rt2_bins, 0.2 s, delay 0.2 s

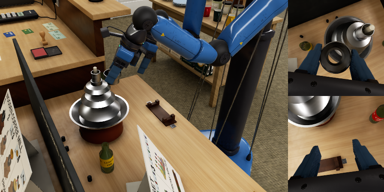R 482 -148 224, 46 -7 -89, -15 -99 0, 67. L 688 1 324, 39 -32 -87, -63 -78 0, 58. Base. Camera 1050 693 769, -48 -67 -57, -81 58 1

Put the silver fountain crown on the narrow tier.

0 128 128 128 128 128 128 72 132 101 134 127 127 122 125 128 128 128
